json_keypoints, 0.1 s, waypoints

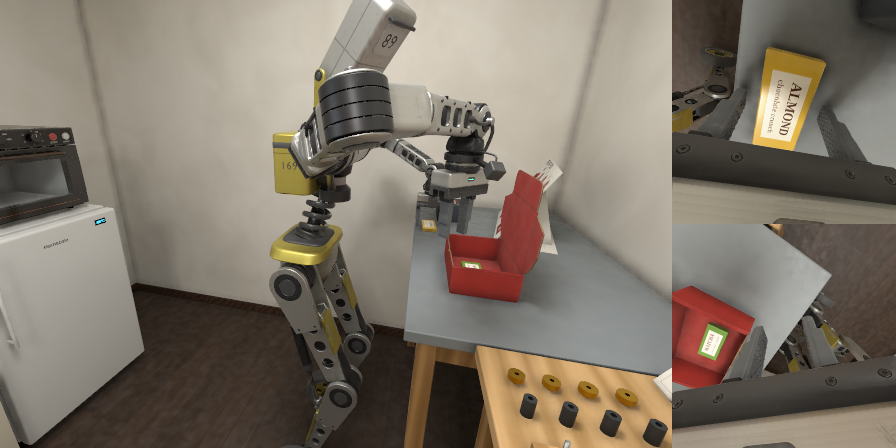R 348 -230 203, 0 0 -100, -71 -71 0, 41. L 320 377 15, 0 0 -100, 100 6 0, 80. Base. Camera 279 -882 418, -25 91 -32, 96 27 2
{"right": {"points": [347.7, -229.9, 322.7, 369.6, -208.7, 202.7, 326.6, -251.8, 202.7]}, "left": {"points": [319.8, 377.2, 135.0, 369.7, 380.2, 15.0, 269.8, 373.8, 15.1]}, "base": [0.0, 0.0, 0.000]}

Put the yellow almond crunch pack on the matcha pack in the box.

{"right": {"points": [346.7, -230.6, 322.7, 369.0, -209.2, 202.8, 326.0, -252.3, 202.6]}, "left": {"points": [319.4, 376.7, 136.8, 351.3, 378.7, 16.9, 288.3, 374.7, 16.7]}}
